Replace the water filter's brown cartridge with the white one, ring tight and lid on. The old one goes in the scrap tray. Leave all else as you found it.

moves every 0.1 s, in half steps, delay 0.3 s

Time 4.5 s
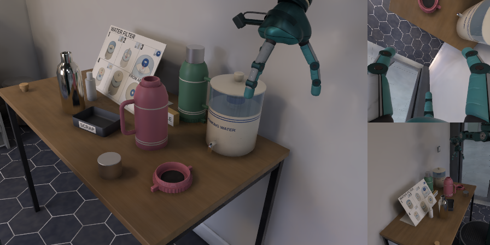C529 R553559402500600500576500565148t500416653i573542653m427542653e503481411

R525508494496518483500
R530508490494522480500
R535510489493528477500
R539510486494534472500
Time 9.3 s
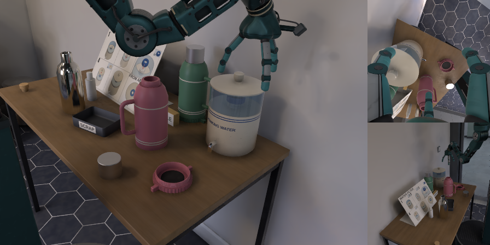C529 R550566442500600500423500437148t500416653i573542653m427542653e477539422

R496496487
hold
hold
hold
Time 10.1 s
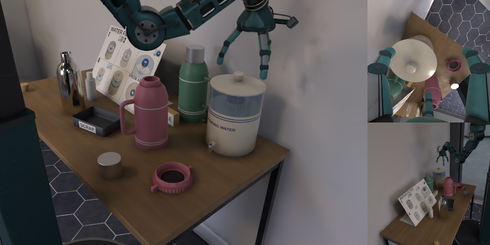C529 R551566456500600500427500431148t500416653i573542653m427542653e481539435

hold
R497494514t500502500i499499500m501499500
R493490532t500507500i494496500m506496500
R488508556t500512500i490494500m510494500
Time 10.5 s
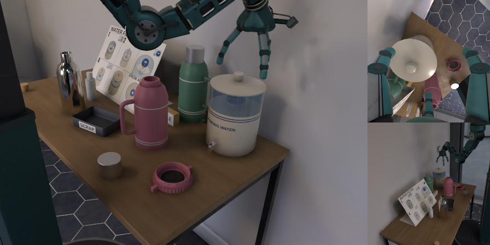C529 R551565455500600500427500431148t500416653i573542653m427542653e481539435

R484536569t500511500i490494500m510494500
R484560558t500509500i491495500m509495500
R490568535t500506500i491495500m509495500
R497556514t500504500i491495500m509495500
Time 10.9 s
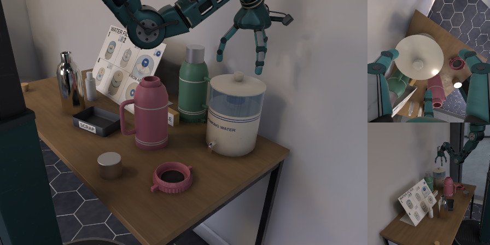C529 R549566464500600500427500431133t500425653i565537653m435537653e480539438

R499536504t500505500i491495500m509495500
R500516500t500507500i491495500m509495500
R499508499t500508500i490494500m510494500
Rt500508500i490494500m510494500
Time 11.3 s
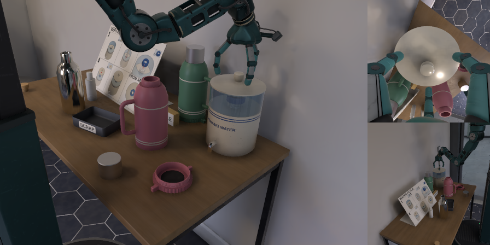C529 R548578470500600499427499431112t500433653i554531653m446531653e475542441

Rt500508500i490494500m510494500
Rt500508500i490494500m510494500
Rt500508500i490494500m511494500
Rt500508500i495497500m505497500
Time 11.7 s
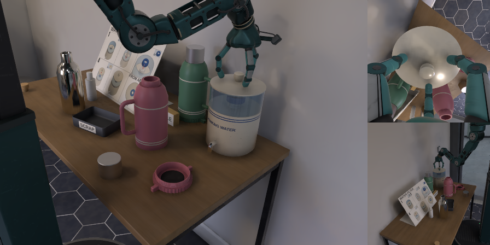C529 R547580470500600500427500431089t500442653i543525653m457525653e475543440

Rt500512500i495497500m505497500
Rt500512500
Rt500504499i493496498m507496498
Rt500502500i498499500m502499500
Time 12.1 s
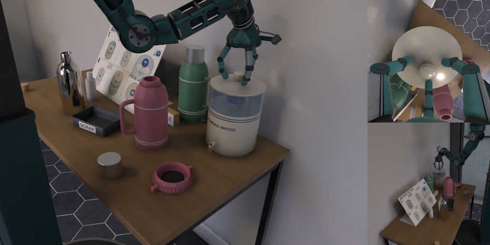C529 R547580470500600500427500431067t500452653i534520653m466519653e475543440

Rt500505500i494497500m506497500
Rt500512500i492495500m508495500
Rt500513500i490494500m510494500
Rt500513500i489494500m511494500
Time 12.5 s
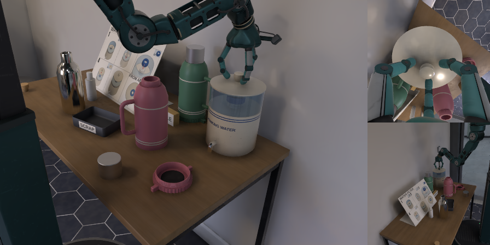C529 R547580470500600500427500431055t500460653i529517652m471517652e475543440

Rt500512500i496498500m504498500
Rt500503500i495497500m505497500
Rt500509496i490494495m512493494
Rt500517491i478488487m524486486
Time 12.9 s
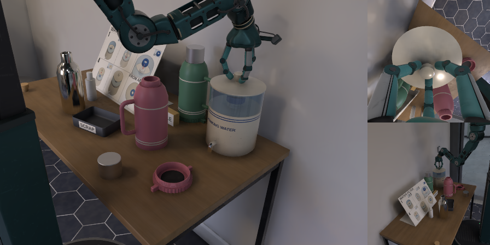C529 R547580470500600500427500431030t500474653i519511653m481511653e475543440

Rt500522488i474485482m528484480
Rt500516492i481489489m522488487
Rt500514493i483491490m520489488
R500496500t500515493i482490490m521488488
R500482500t500517493i481490489m522487487
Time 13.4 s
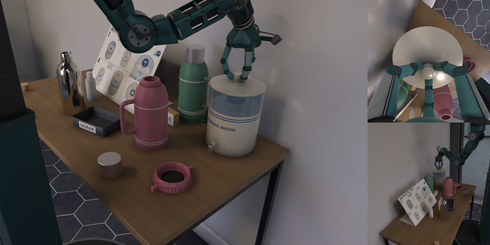C529 R547580470500600500427500431025t500477652i516509651m482510652e475543440

R500464500t500517492i480489488m523487486
R497444483t500520490i477488485m526485483
R492432460t500518491i479489487m524486485
R487444426t500521490i476487485m527485483
R481470401t500523488i473485482m530483479
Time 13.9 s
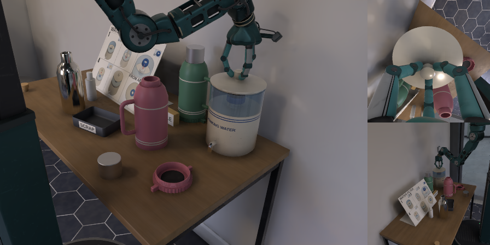C529 R547577470500600500427500431025t500477652i516509652m482510652e475542441

R479488387t500524487i472485480m531482477
R479492384i472485480
R479494384i472485480
R479500389
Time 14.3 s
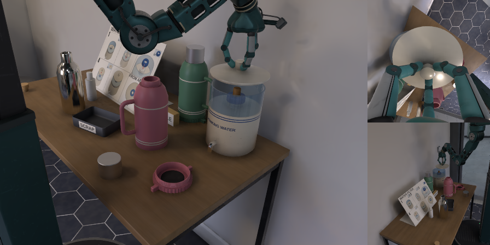C529 R545567457500600500427500431025t500477652i516509651m482510652e476543435

R483532414t500525487i471485480m532481477
R488572442i471485480m532481476
R495602472i471485480
R499610493i471485480
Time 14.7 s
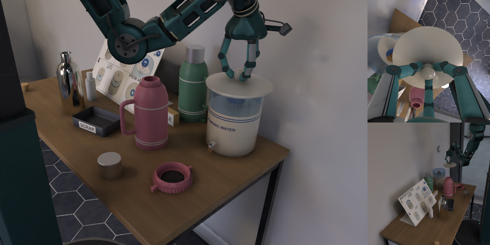C529 R540566433500600500427500431025t500477652i516509651m482510652e473545424

R500614500i471485480
R499614501i471485480
R500614500i471485480
R499614501i471485480
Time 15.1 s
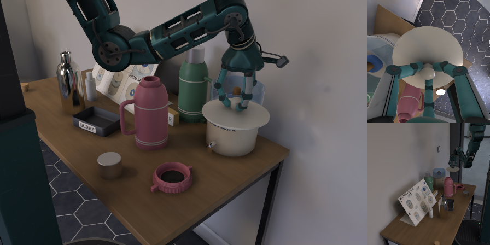C529 R539585425499600500427500431025t500477652i516509651m482510652e465549422

R500614500i471485480
R501610501i471485480
R501592501i471485480
R500574503i471486480
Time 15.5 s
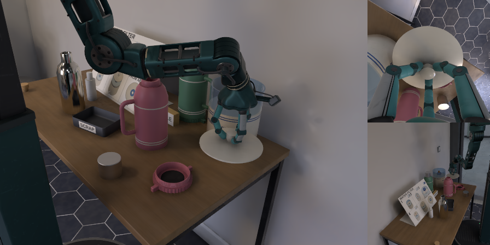C529 R539609425499600500427499431025t500477652i516509651m482510652e461551422

R501550501i471486480
R500530500i471486480
R500512500i471486480
Ri471486480
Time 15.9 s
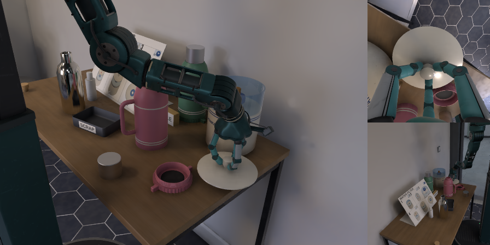C529 R539630425499600500427499431025t500477652i516509651m482510652e465549422

Ri471486480
Ri471486480
R500502500t500520490i476488485m527484482
Rt500508497i490495496m511493495
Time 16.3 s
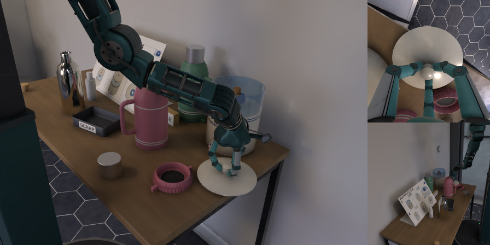C529 R539634425500600500427500431025t500477652i516509651m482510652e467548422

Rt500499500i500500501m500500501
Rt500499500i501501500m499500500
Rt500499500i501501500m499501500
Rt500498499i502501499m499501499
Rt500495500i505503500m495503500
Rt500488500i513508500m488507499
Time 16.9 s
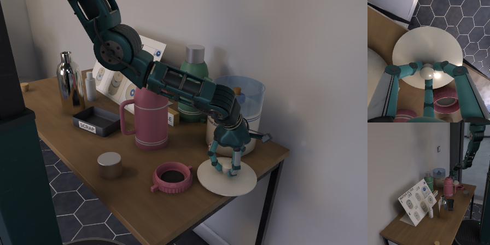C529 R539633425500600500427500431028t500475652i517510652m480511653e467548422

Rt500484501i516509501m485509500
Rt500482501i518510501m484509500
Rt500488500i513507500m488507500
Rt500494500m493504500
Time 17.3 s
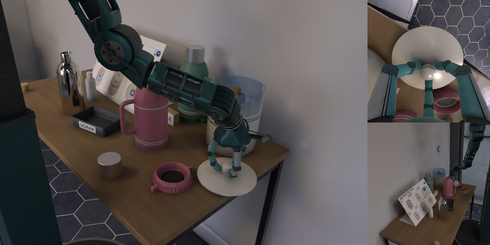C529 R539634425500600500427500431039t500470652i522513652m476514652e467548422

hold
hold
hold
R500498500
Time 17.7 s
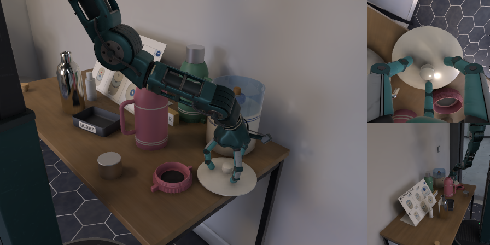C529 R539634425500600500427500431076t500453652i539523652m460523652e467548422

R500496500
R499482501
R499466501
R500438500
R500412500
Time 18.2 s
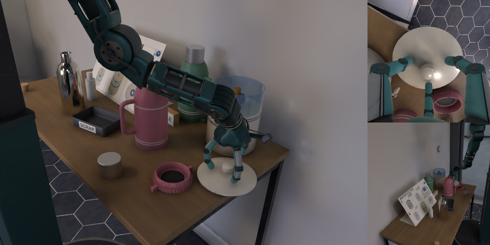C529 R539633425500600500427500431078t500452653i541523652m459523652e467548422

R500392500500502500500
R499384501500506500500
R503382509500512503500
R504384521500518503500
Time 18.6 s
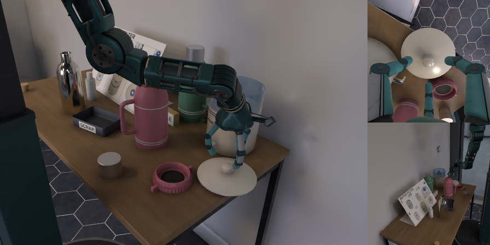C529 R539618425501600500427500431078t500452653i541523652m459523652e462550422

R509392544499524501500
R513406565500526500500
R517426589501518501500
R519444602
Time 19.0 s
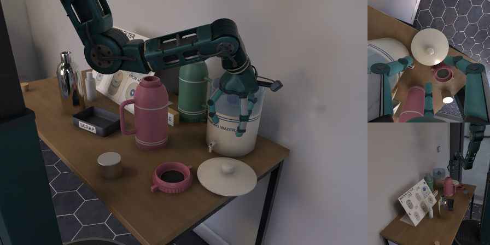C529 R539594428500600500421500439078t500453653i541523652m459523652e461551423

R521462611500494500500
R521476613500484500500
R520492609500482500500
R517504598500486500500
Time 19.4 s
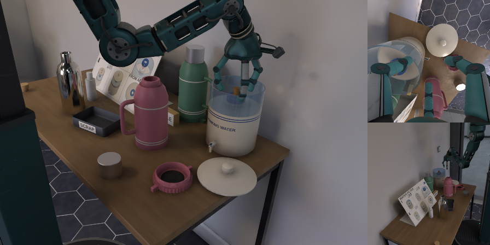C529 R543580447500600500415500448078t500453653i541523652m459523652e467548430

R512516567
R507522535501496499500
R503518511
R500510503
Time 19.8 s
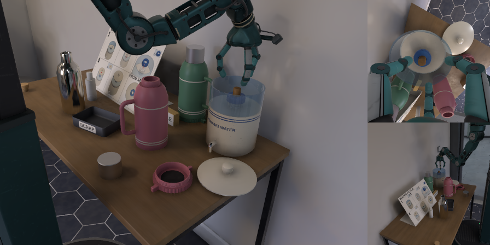C529 R547579468500600499421499439078t500453653i541523652m459523652e473544439

hold
hold
hold
R501510501496510507500t500501500i499500500m501500500
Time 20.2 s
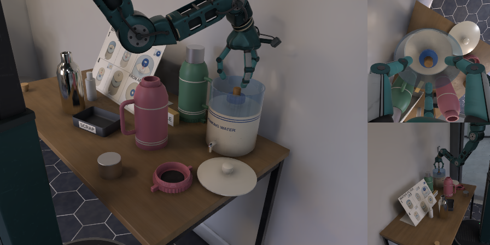C529 R548582471500600500422500438078t500453653i541523652m459523652e474543441

R501522501493518513500t500506499i493496499m507496499
R503532503490524515500t500502500i498499500m502499500
R504538501490522513500t500505500i495497500m505497500
R503544500494514508500t500499501i501501501m499501501
R500548500497506503500
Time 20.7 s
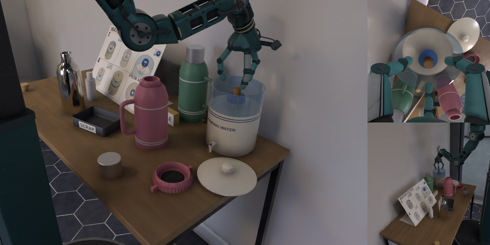C529 R548584471496600497418495443075t500454652i540523652m461523652e475542442

R499540499
R499530499
R500516500
R500508500
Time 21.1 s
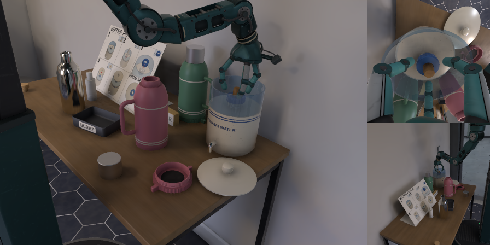C529 R548593471488599494413486453070t500456653i537521652m463521653e478540444

hold
Rt500500499
hold
hold
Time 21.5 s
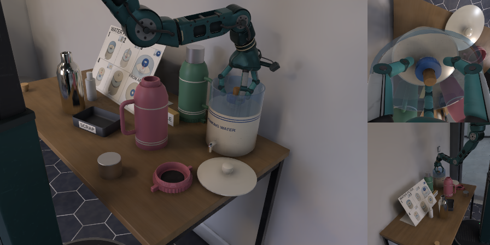C529 R548597471488599493413487453071t500456653i538522653m462522653e477540444

R501500501t500506500i495497500m505497500
R500500503500498500500t500511500i490494500m510494500
Rt500511500i490494500m510494500
R499500501500496500500t500504500i494497499m506497499
R500500500500490500500t500512496i484491494m516491494
R500500500500482500500t500522491i472484486m528484486
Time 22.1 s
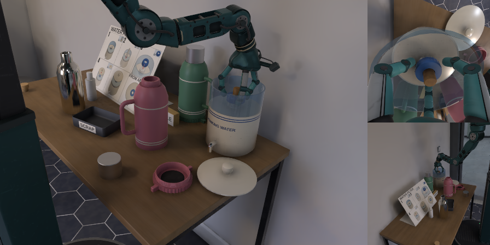C529 R548597471489599493413487452062t500461652i534520653m466520653e477540444

R500500500500466500500t500525489i469482483m531482483
R499500501500446500500t500523490i470483484m530482484
R497498500501418501500t500523491
R497498500501396501500i469482484m531482484
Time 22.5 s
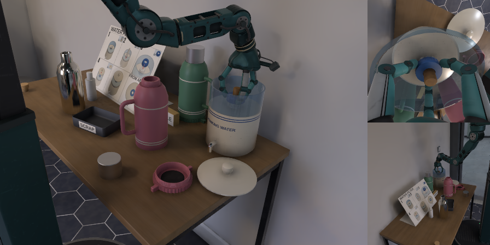C529 R548597471489599493416487447053t500466652i530517652m470517652e477540444

R497498500500384500500t500524490m532482483
R499498499500382500500
R499498499500382503500
R499498499499382501500
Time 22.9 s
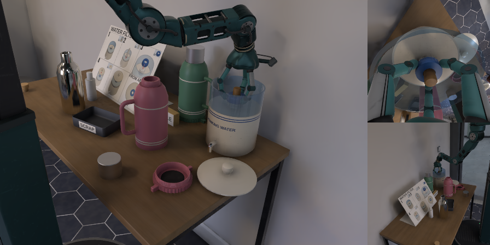C529 R548598471494599488456487411052t500466651i530517652m470517652e480538443

R500498497500382500500
R500498497500382500500
R500498497499384501500
R501498496499384501500
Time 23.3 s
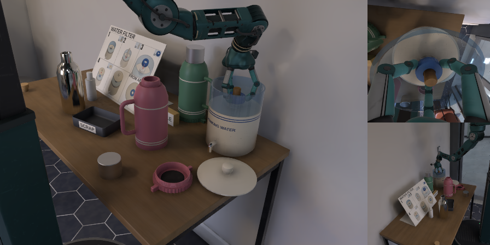C529 R548597471505599488538487408052t500466651i530517652m470517652e488531444

R501498496499384501500
R503498497499382499500
R503498497499382499500
R503498497499382499500
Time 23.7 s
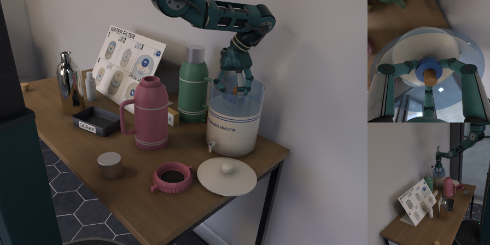C529 R548597471512599496594487467052t500466651i530517652m470517652e496521448

R504498499499382499500
R504498499499382499500
R503498500499382499500
R504498501499384499500
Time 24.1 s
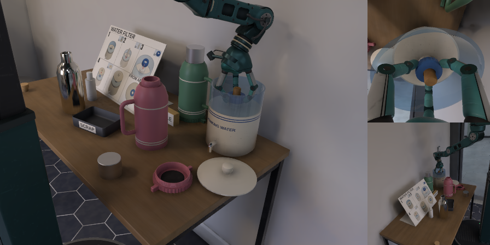C529 R547597471511599507587487548052t500466651i530517652m470517652e499515453

R504498501500384497500
R504498501500382497500
R503498503500382497500
R503498503500382500500
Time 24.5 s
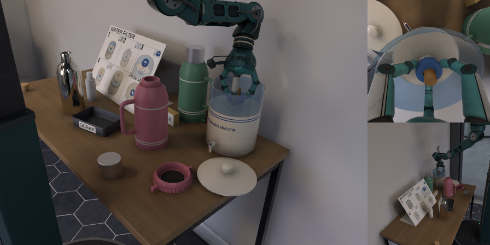C529 R548597471502599513521487597052t500466651i530517652m470517652e491524454

R503498503500382500500
R500498503501384499500
R500498503501384499500
R500498503501388499500
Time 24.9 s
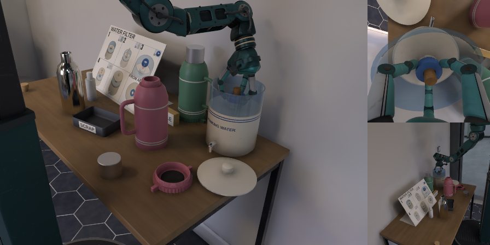C529 R548597471492599510441487580052t500466651i530517652m470517652e483534451

R499498501501408499500
R499498501500432500500
R500498500500462500500
R500498500
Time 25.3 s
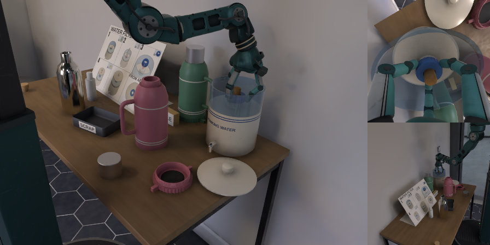C529 R548597471487599501401487510052t500466651i530517652m470517652e477540447

hold
hold
Rt500512497i483490494m517491494
Rt500500501i499500500m501500500
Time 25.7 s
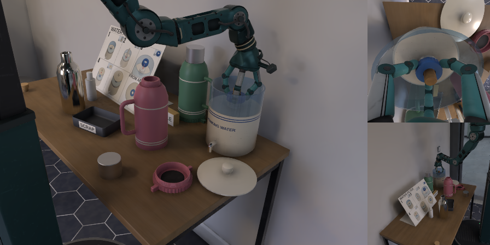C529 R548597471488599497403488478052t500466651i530517652m470517652e477541445

R500498500500502500500t500499500i501500500m499500500
R500500500500508500500t500499500i501501500m499501500
R500500500500526500500t500499499i501501500m499501500
R499500499500550500500t500498500i502501500m499501500
R499500499500580500500t500494500i504502500m495503500
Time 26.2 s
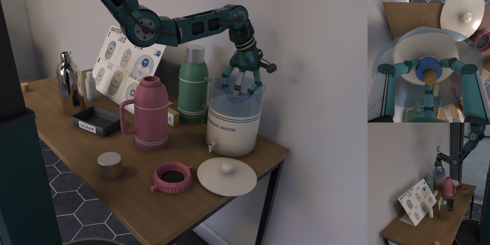C529 R548597471488599497403488480056t500464652i532518652m468518652e477540445

R499500499499604501500t500494501m496502500
R499500499499616501500
R500500500500618500500t500499500
R499500499500618500500
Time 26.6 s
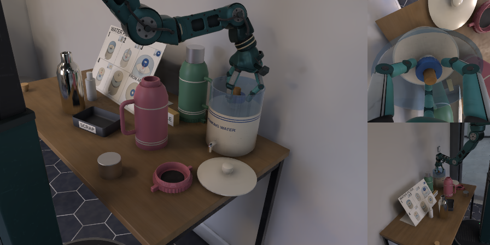C529 R548597471488599503403487523063t500461652i534520652m465520653e477540447

R499500499500618500500
R499500499497620500500t500499500
R500500500499618501500
R500498500500618500500
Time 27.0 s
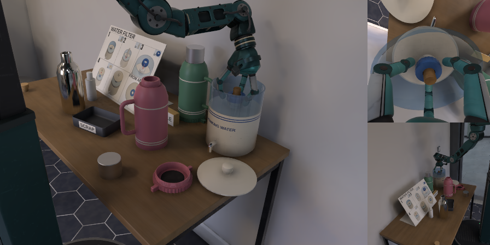C529 R548597471494599512454487588067t500458652i536521652m464521652e482534451

R500500500500618500500
R499500501500618500500
R499498501500618500500
R499498499500618500500
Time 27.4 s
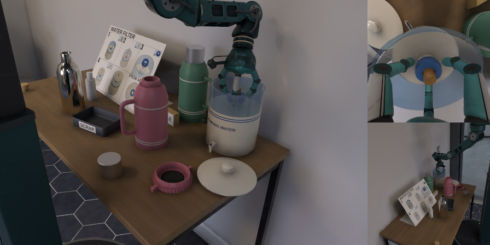C529 R548597471505599512536487592067t500458652i536521652m464521652e491524454

R500498500501618501500
R500500500501618501500
R500500500500620500500
R500500500500618500500
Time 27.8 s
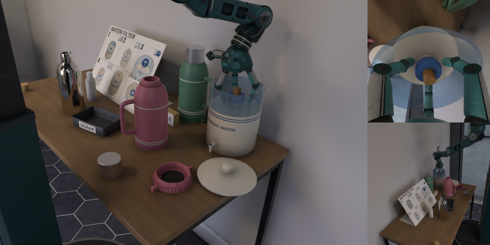C529 R548597471512599504593487534067t500458652i536521652m464521652e499515454

R501500501501618499500
R501500501501618499500
R500500500501618499500
R501500499501618499500
